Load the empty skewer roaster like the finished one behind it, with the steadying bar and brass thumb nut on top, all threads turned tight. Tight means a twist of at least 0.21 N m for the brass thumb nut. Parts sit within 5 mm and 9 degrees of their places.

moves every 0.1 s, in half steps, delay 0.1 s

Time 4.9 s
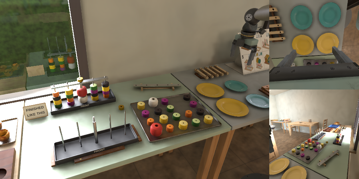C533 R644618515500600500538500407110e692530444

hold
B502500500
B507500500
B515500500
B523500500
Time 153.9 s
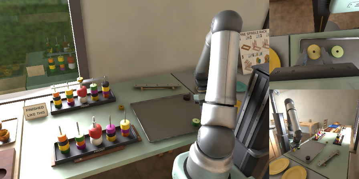C533 R594670455518587454407500463040e577546428

R439430479e473462443
R417446476e467470449
R407454472e467476455
R405456470e469478459
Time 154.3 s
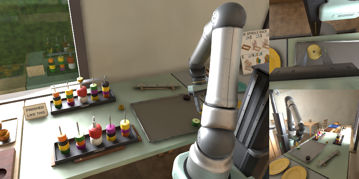C533 R582655452518587454407500463040e571538416

R403460472e471482461
R403462472e473486465
R403462470
R403464470
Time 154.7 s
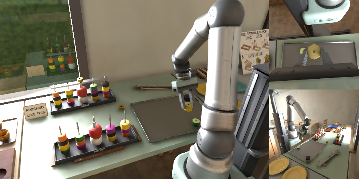C533 R560646445519587454407500463040e565534407

R403466472
R401468470
R401472470
R401474470
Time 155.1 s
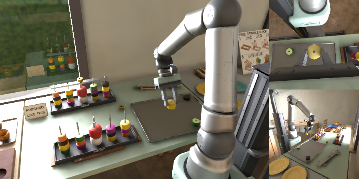C533 R539638439519587454407500463040e559532401

R399476470
R397480470e480506510
R399482470e478508517
R401484470e472510519
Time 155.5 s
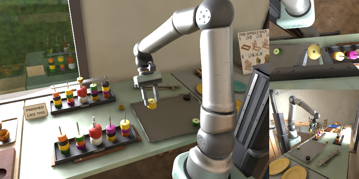C533 R516633432519587454407500463040e554533401

R397488468
R397492470
R397494470
R397496468
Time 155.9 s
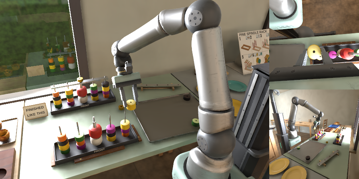C533 R494630425519587454407500463040e547535406

R397500468
R397502470e445532531
R397502470e441536529
R397504470e437540522
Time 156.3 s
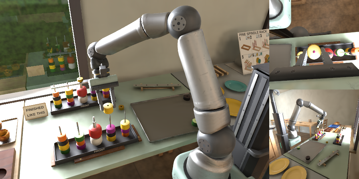C533 R471629418519587454407500463040e535542411

R397508468
R405510472
R429512480
R456514487
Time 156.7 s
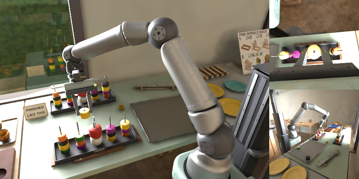C533 R448631412519587454407500463040e520551415

R480510494
R494504498
hold
hold
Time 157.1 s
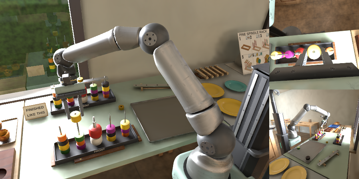C533 R442633410518587454407500463040e515555415

hold
hold
R500504502
R500510502
R500520500
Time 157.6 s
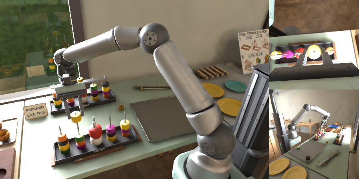C533 R442633410518587454407500463040e515555415

R500526500
R500532500
R500538500
R500550500
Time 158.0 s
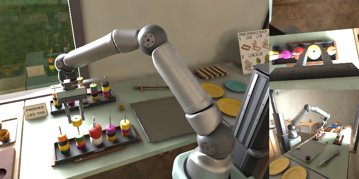C533 R442640410518587454407500463040e514556416

R500558500e488522518
R500550500
R500538502
R500526500
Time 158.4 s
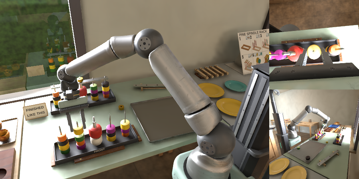C533 R442651410518587453407500463040e511560419

R500516500500500500509
hold
hold
R500500500
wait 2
R500480500
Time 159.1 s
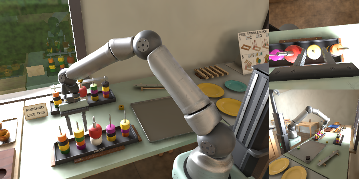C533 R442654410518587453407500463049e510562420

R500456500
R500428500
R506410502
R532412509
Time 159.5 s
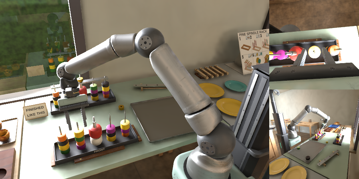C533 R442645410518587454407500464049e513558418

R562430518
R585458526e570452490
R597482528e572456492
R603500530e568460486
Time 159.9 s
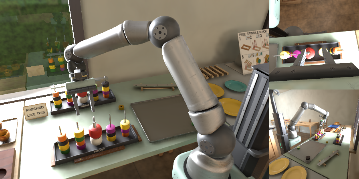C533 R454630414518587454407500464049e525548414

R603510530e562466483
R603516532e556472483
R603518532e552476483
R603520530
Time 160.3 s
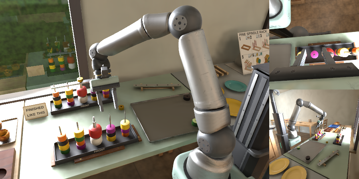C533 R477631420518587453407499464049e539540411

R603522530500500498504
R601522530
R599524532
R601526532
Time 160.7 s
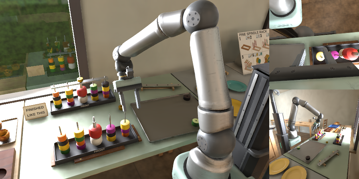C533 R500636427518587453407500464053e548536407

R601526530
R599526530e532496501
R599528530
R601528530
